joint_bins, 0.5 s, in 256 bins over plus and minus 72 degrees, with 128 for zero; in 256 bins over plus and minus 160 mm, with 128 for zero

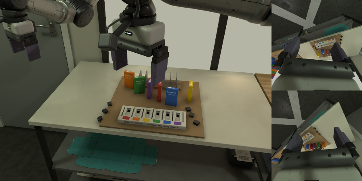R joints 36 20 -20 88 31 -115 20, 565 -267 399, 0 0 -100, 0 -100 0, 94. L joints 65 38 -69 101 71 -98 58, 525 180 466, 0 0 -100, 0 -100 0, 94. Torso joints 650. Base. Camera 860 462 692, -64 -55 -54, -65 76 -1

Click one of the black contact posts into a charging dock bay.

128 128 128 128 128 128 128 255 128 128 128 128 128 128 128 255 128 140 108 138
